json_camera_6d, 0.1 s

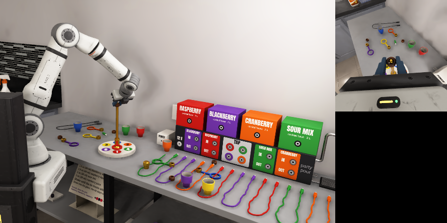R -276 -43 1588, -45 45 77, 83 -11 55, 26. Base. Camera 1518, 5 -97 -26
{"arm": {"position": [-0.276, -0.043, 1.588], "rotation": [-0.332, -0.887, 0.322, 0.827, -0.109, 0.552], "gripper": 0.026}, "base": [0.000, 0.000, 0.000]}

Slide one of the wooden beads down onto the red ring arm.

{"arm": {"position": [-0.278, -0.009, 1.597], "rotation": [-0.332, -0.887, 0.322, 0.827, -0.109, 0.551], "gripper": 0.000}, "base": [0.000, 0.000, 0.000]}
